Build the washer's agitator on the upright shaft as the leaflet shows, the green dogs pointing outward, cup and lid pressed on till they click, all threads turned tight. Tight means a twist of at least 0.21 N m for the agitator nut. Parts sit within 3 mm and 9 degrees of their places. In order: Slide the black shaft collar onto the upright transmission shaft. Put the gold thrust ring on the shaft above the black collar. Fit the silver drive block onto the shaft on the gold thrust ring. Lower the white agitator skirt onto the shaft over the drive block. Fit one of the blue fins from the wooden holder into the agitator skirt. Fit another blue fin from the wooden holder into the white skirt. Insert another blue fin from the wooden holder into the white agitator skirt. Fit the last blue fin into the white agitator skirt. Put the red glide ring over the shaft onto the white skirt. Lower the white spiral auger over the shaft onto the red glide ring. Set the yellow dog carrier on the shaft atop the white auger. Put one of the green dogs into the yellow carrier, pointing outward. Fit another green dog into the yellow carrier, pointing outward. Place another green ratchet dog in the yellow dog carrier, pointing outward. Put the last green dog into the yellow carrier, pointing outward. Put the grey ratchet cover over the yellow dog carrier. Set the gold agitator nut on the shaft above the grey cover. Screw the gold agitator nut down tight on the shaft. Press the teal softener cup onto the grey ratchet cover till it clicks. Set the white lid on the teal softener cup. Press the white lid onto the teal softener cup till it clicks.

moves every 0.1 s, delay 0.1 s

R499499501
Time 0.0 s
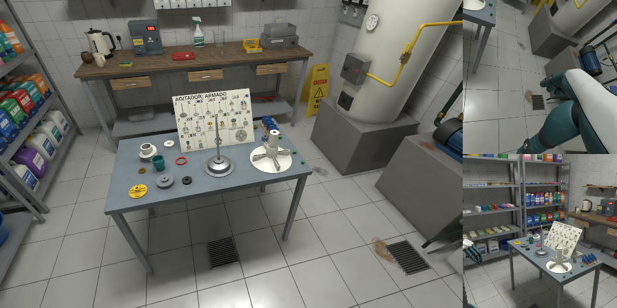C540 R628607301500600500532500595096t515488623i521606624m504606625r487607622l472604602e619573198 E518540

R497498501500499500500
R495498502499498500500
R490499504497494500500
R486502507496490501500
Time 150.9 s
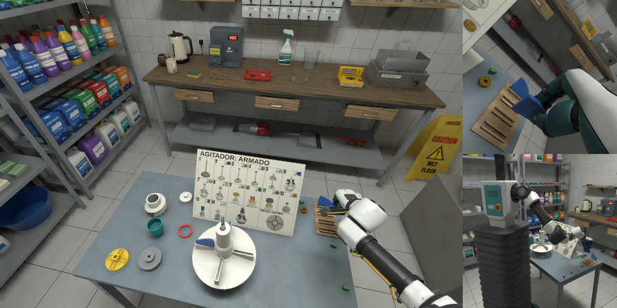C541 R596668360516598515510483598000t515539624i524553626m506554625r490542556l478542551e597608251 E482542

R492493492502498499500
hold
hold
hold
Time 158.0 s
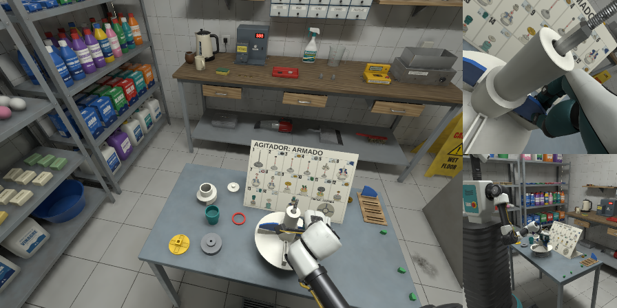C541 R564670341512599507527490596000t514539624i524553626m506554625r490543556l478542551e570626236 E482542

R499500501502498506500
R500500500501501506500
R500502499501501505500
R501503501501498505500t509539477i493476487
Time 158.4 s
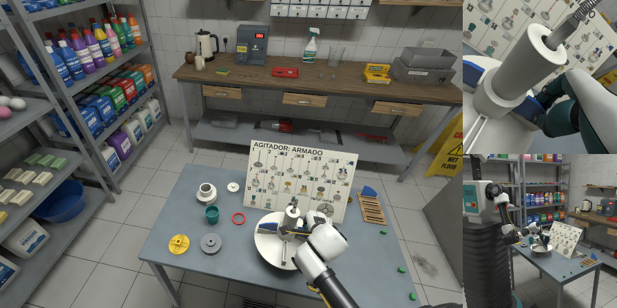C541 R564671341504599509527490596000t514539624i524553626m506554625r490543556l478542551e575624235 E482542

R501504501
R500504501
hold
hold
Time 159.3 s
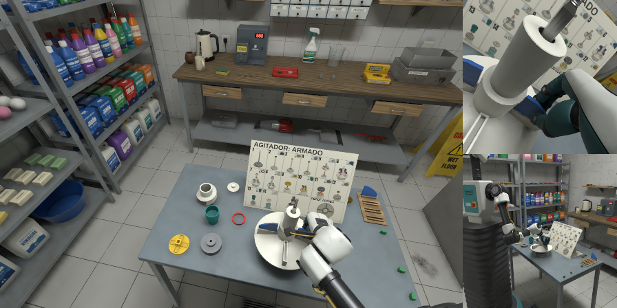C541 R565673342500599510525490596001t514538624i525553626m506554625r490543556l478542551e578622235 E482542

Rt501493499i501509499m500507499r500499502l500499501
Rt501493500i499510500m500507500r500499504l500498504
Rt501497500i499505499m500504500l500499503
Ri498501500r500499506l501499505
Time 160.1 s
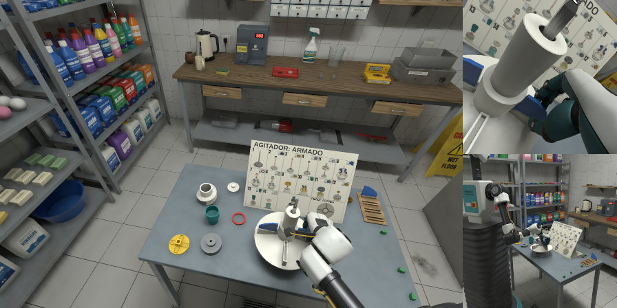C541 R565673341500599510525490596016t515531624i524562626m506562625r490540565l478540557e578622235 E482542

hold
R499497500
R499487499l501499501
R499473498
R500462498
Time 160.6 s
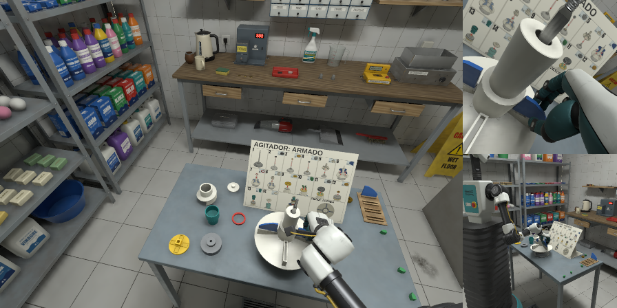C541 R565670341500599510525490596016t515531624i523562626m506562625r490540566l479539560e579622235 E482542

R501457501500500499500
R503453510499500498500
R505451520498500497500
R507450530497499496500
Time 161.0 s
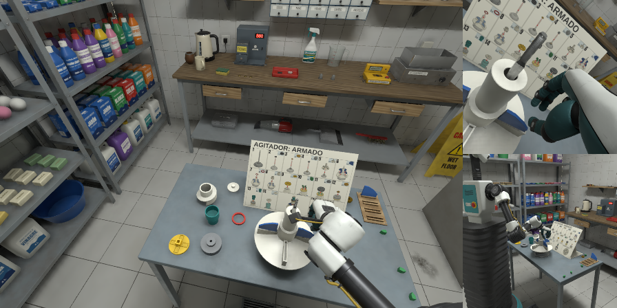C541 R566654343502599510525490596015t515531624i523561626m506562625r490540566l479539560e588616238 E482542

R509451536496499495500
R510453538496498496500
R511454538496498497500
R513454539496498499500
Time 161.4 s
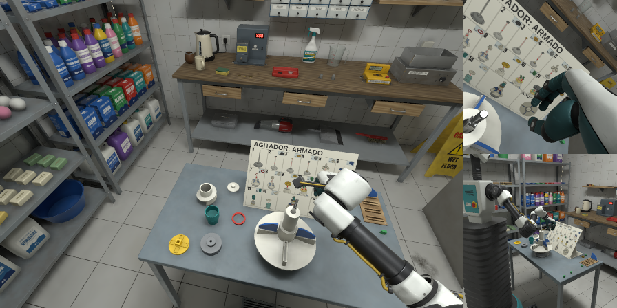C541 R569638354506600506523493597015t515531624i523561626m506562625r490540566l479539560e596609256 E482542

R514456539497498500500
R514458538498497502500
R513464534498496503500
R509475523
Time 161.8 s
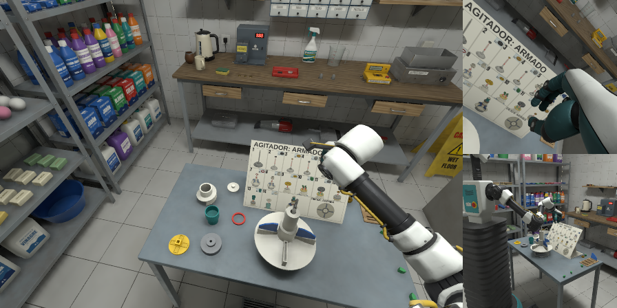C541 R575622368506600502520497598015t515531624i523561626m506562625r490540566l479539560e598601273 E482542

hold
hold
hold
hold
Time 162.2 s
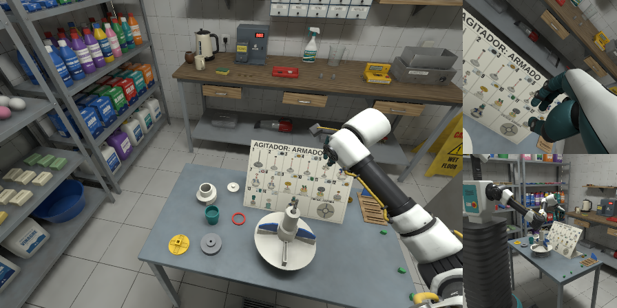C541 R578616374504600500518499598015t515531624i523561626m506562625r490540566l479539560e597598278 E482542

hold
hold
B503493492
B507480477
B512465460
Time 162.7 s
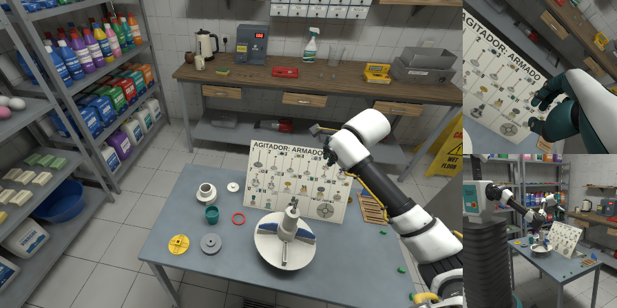C541 R578616374504600501518499598015t515531624i523561626m506562625r490540566l479539560e598598279 E482542

B516455448
B518448441
B518447441
B515454449
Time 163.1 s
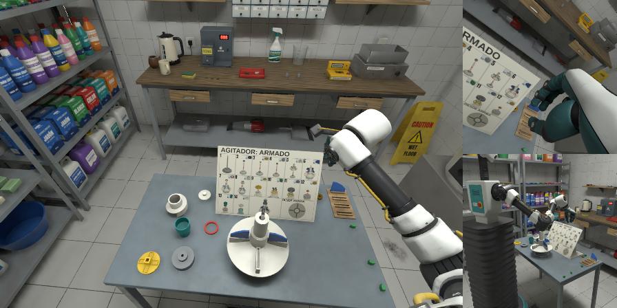C541 R579616374504600501518499598015t515531624i523561626m506562625r490540566l479539560e598598278 E482542

B512465460
B506481477
hold
R493496497500500500500
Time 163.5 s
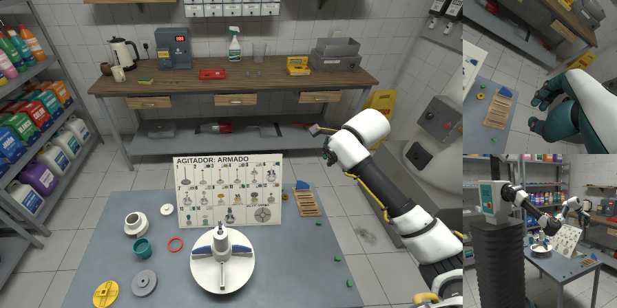C542 R576617373503600500518499598015t515531624i523561626m506562625r490540566l479539560e594598276 E482542

R496497499
hold
hold
hold
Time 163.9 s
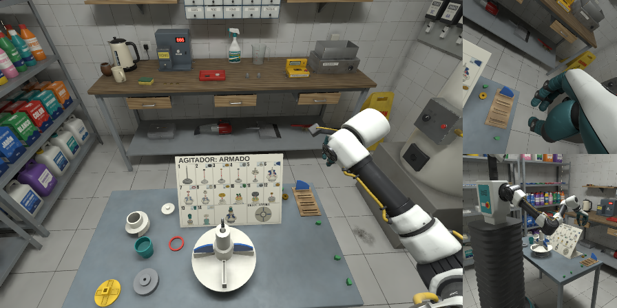C541 R578615374504600501518499598015t515531624i523561626m506562625r490540566l479539560e598598279 E482542

hold
hold
hold
hold
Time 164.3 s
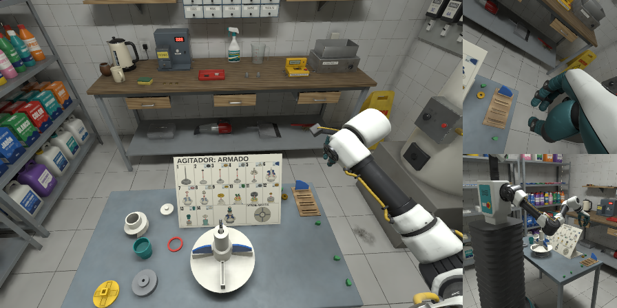C542 R578616374503600500518499598015t515531624i523561626m506562625r490540566l479539560e596598278 E482542

hold
hold
R500502500
R499506499e502505499
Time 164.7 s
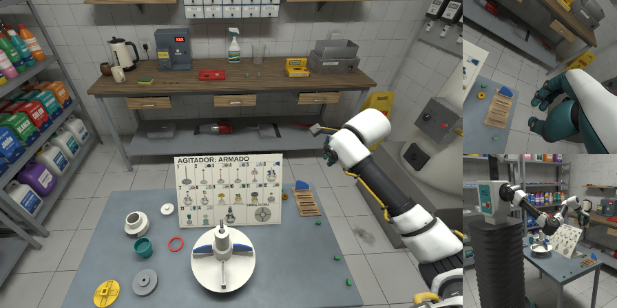C541 R578616374503600500518499598015t515531624i523561626m506562625r490540566l479539560e597598278 E482542

R498512499e502512500
R498518499e503518500
R499522500e503521500
R499526500e503523499
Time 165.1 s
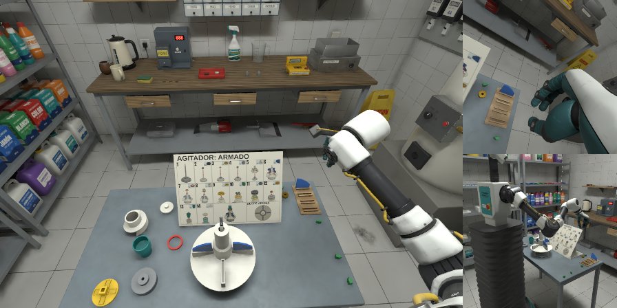C542 R578617374503600500518499598015t515531624i523561626m506562625r490540566l479539560e597599278 E482542

R499528500e503524498
R499526499e504522499
R499522500e505519500
R499521499e505518500
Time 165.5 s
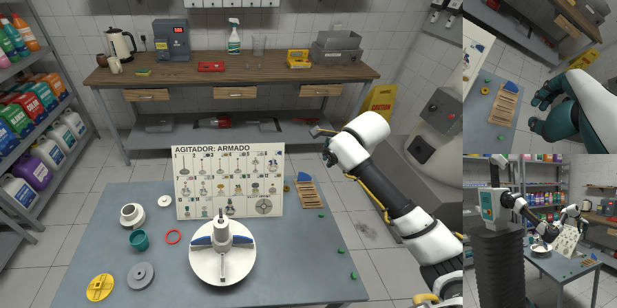C542 R578618373503600500518499598015t515531624i523561626m506562625r490540566l479539560e598598277 E482542

R499521500e505517500
R499520499e506516500
R499519500e506516501
R499520499e507515501
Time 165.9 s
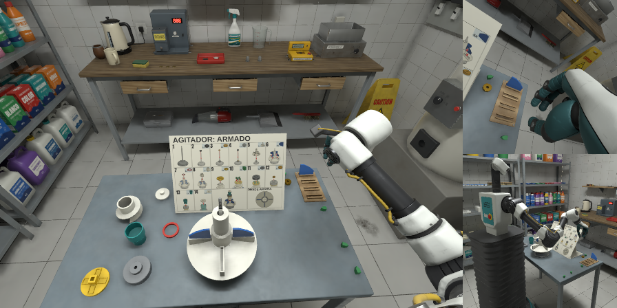C543 R579618371504600500518499598015t515531624i523561626m506562625r490540566l479539560e600597275 E482542

R499521499e507515500
R499519499e508512500
R499518499500500500500e508511500
R499518500e509510501
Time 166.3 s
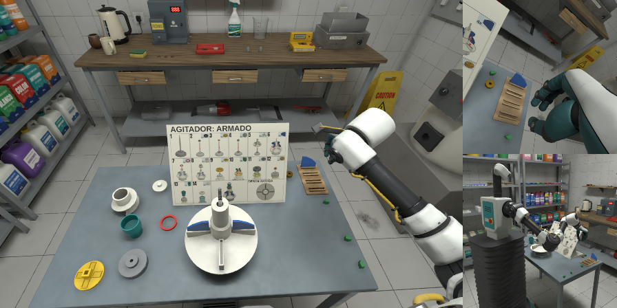C544 R579618369504600500518499598015t515531624i523561626m506562625r490540566l479539560e603593273 E482542

R499522499e510511500
R499521499e511508500
R499520499e511505500
R499517500500500500500e512501501
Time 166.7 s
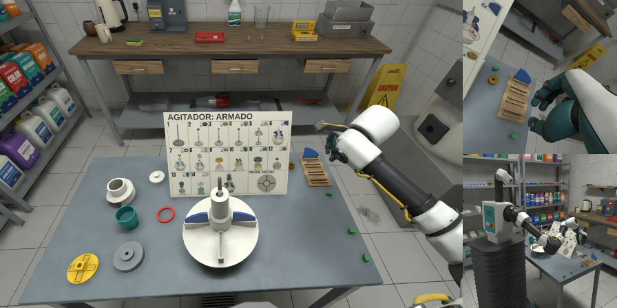C545 R580617366504600500518500598015t515531624i523561626m506562625r490540566l479539560e607588270 E482542

R499521499e513500501
R499524500499500500500e510504502
R498528500498500500500e506511503
R498527500498500499500e507506504
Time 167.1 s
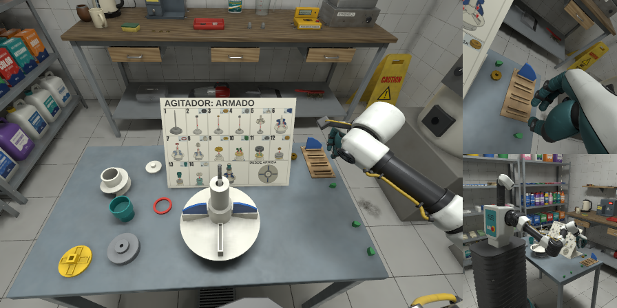C547 R581616363504600500518500598015t515531624i523561626m506562625r490540566l479539560e612581267 E482542

R499522500498500499500e510493505
R499512500e508491503
Re503496501
R499499498e500501499
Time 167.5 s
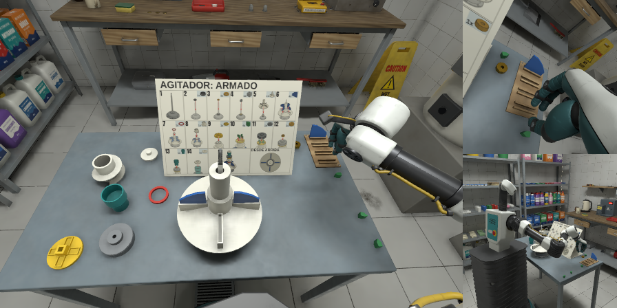C549 R583615359505600497518502598015t515531624i523561626m506562625r490540566l479539560e616570264 E482542

hold
hold
hold
R507502516500497506500
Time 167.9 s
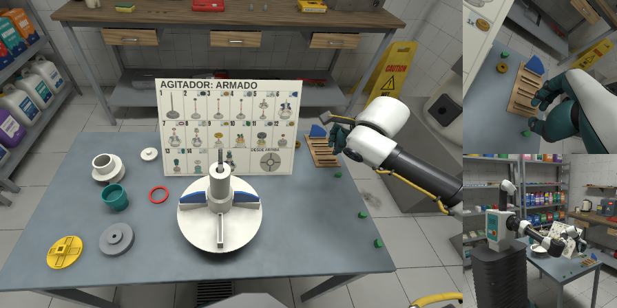C549 R583615359504600497518502598015t515531624i523561626m506562625r490540566l479539560e616571265 E482542

R515504532500495511500
R521507547500493515500
R520509550501492516500
R517510548501491515500
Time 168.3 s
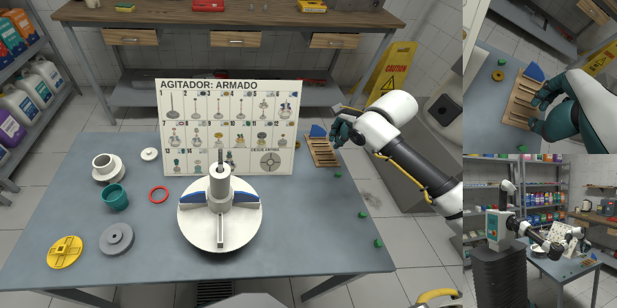C549 R587617369493600496513505599015t515531624i523561626m506562625r490540566l479539560e610582269 E482542

R515509543502492513500
R513509539502493511500
R512508534503495509500
R509508529503496507500
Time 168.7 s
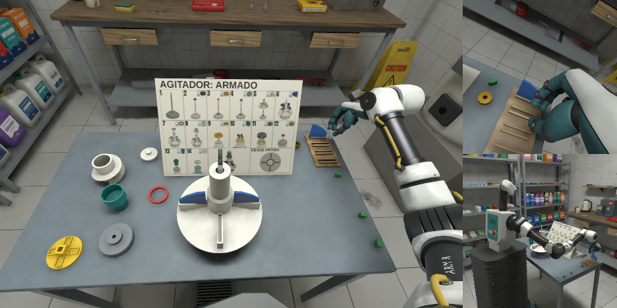C549 R593621386475597496501505600015t515531624i523561626m506562625r490540566l479539560e595589284 E482542

R508508526504497506500
R505506519503498504500
R502503509502499502500
hold
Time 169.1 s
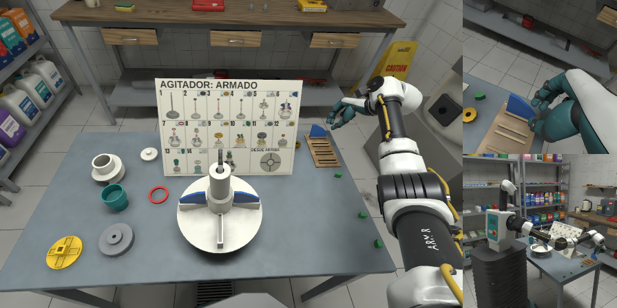C549 R596624396466594498496501600015t515531624i523561626m506562625r490540566l479539560e584582298 E482542

hold
hold
R499498498
hold
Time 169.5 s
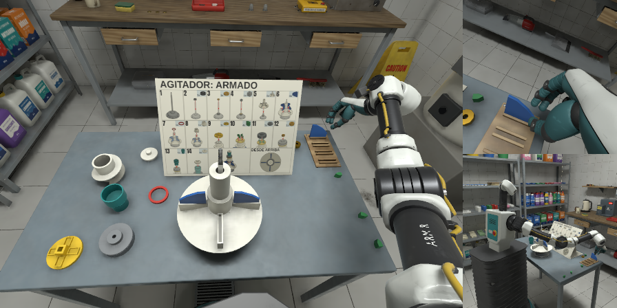C549 R596625397466594499496500600015t515531624i523561626m506562625r490540566l479539560e583581299 E482542

R499497498
R499497497
hold
hold
hold
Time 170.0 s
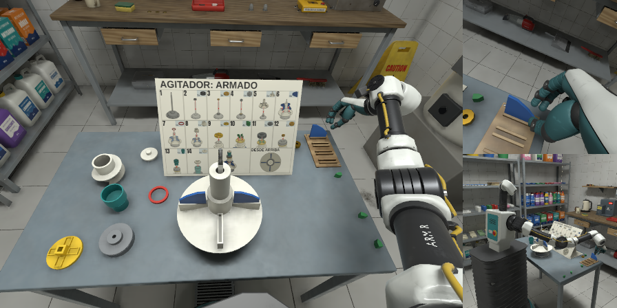C549 R596625397466594499496500600015t515531624i523561626m506562625r490540566l479539560e584582299 E482542

R492504503t500495500i500506500m500505500
R486510507
R481517507
R483518502
R486517498
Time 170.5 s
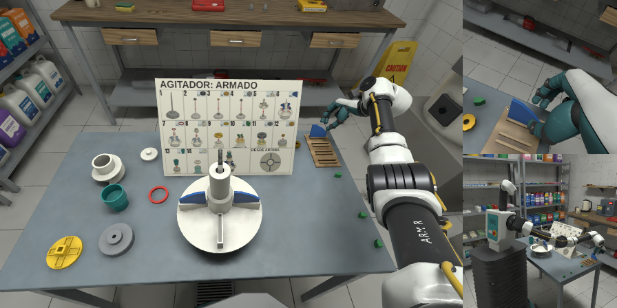C549 R592628399466594499496500600025t515527624i523567626m506567625r490540566l479539560e580581302 E482542

R490513497
R494506498
hold
hold
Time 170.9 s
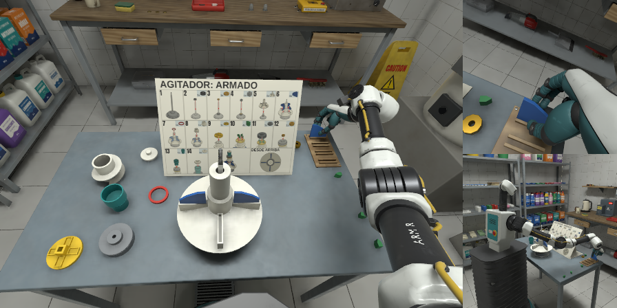C549 R589634400466594499496500600026t515527624i523567626m506567625r490540566l479539560e577584301 E482542

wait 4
R499497497
hold
hold
hold
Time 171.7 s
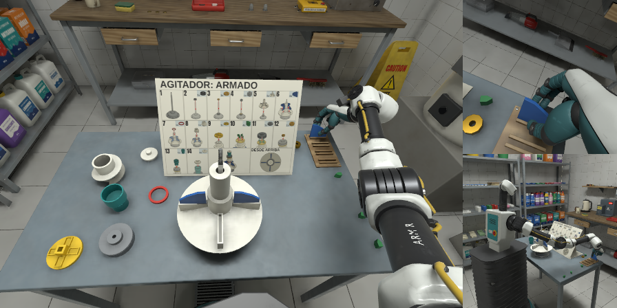C549 R588634399466594499496500600026t515527624i523567626m506567625r490540566l479539560e578585301 E482542

R500498496t500504500i500494500m500495500
R500498495
R500498493i500494499m500495500
R499498494t500503500i500494499m500495500
Rt500503500i500495500m500495500
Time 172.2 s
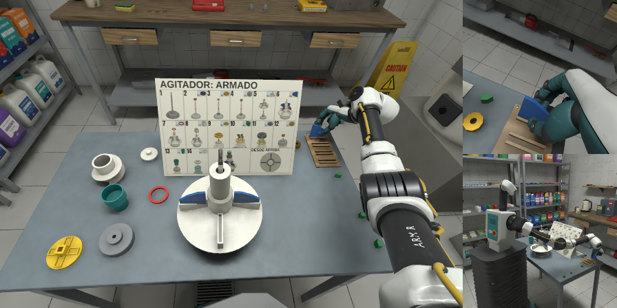C549 R589635398466594499496500600016t515530624i524561625m506562625r490540566l479539560e579586300 E482542

Rm500495500
Rt500503500i500496500m500495500
Rt500503500i500495500m500495500
Rt500504500i500495500m500495500
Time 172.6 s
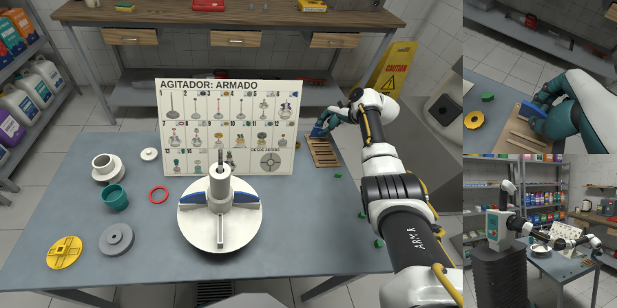C549 R589635398466594499496500600007t515534624i524555625m506556625r490540566l479539560e579587299 E482542

Rt500504500i500496500m500496500
Rt500507498i499496498m500497498
R499498497t502524490i497489495m499489493r500500497l500501498
Rt505537480i495483491m498483489l501500497
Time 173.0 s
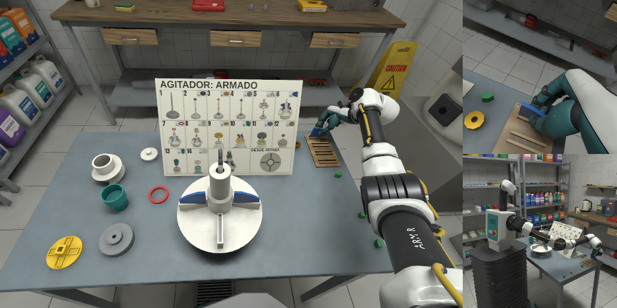C549 R589635398466594499496500600002t515535624i524552625m506553625r490540566l479539560e579587299 E482542

Rt506539477i495480490m498481488r500500497l501500497
Rt506539477i494479489m498480487r500500497l501500497
R499490498r500500497
R499478498i494478489r500500497l500500498
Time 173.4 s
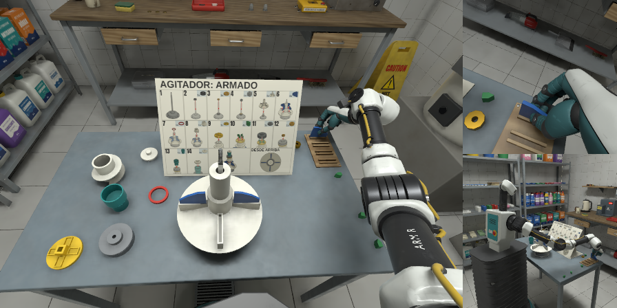C549 R589635398466594499496500600000t515538623i523552625m506553625r490540562l479539556e579587298 E482542

R501462494498502499500t506538478m498479487r500500497l500500498
R503450486493505497500
R505442478488510495500i494478488r500501497l500501498
R505441471483516493500
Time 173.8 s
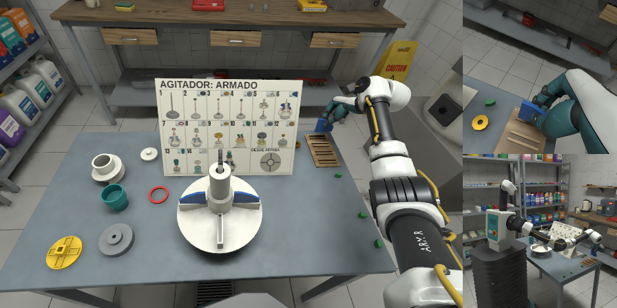C549 R589621395468595495500505600000t515538623i524552626m507553625r490540559l479539553e583586297 E482542

R502446471482521492500
R497454476484523493500r499501499l500501499
R494468484488519495500
R495482492494511497500
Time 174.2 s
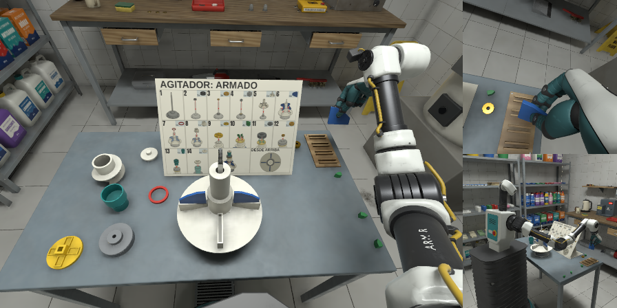C549 R590602385473595483527524593000t515538623i524552625m507553625r490541557l478541552e584584298 E482542

R498493497497504499500r500502499l500501499
hold
hold
hold
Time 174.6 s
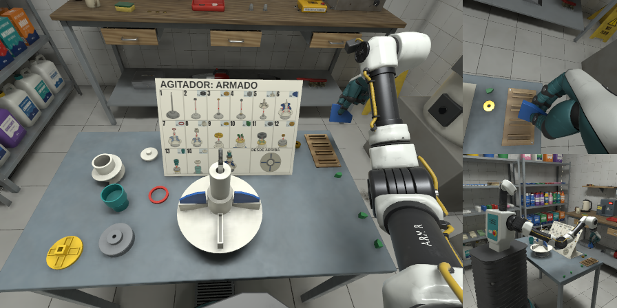C549 R590600384474595481534528590000t515538623i524552625m507553625r490543556l478542551e581583300 E482542

B499503498
B498509495
B496518492
B494525488
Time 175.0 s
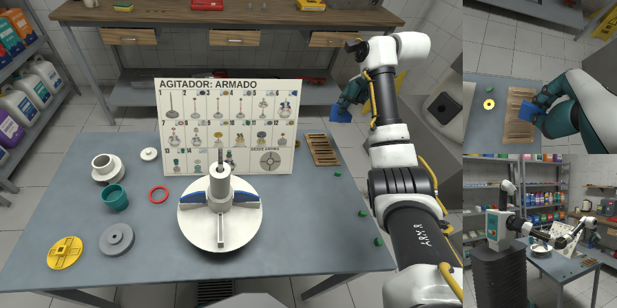C549 R589600384473594481533528590000t515538623i524552625m507553625r490543556l478542551e581583300 E482542

B492532485
B491538481
R500499498 B489545478
B488550475
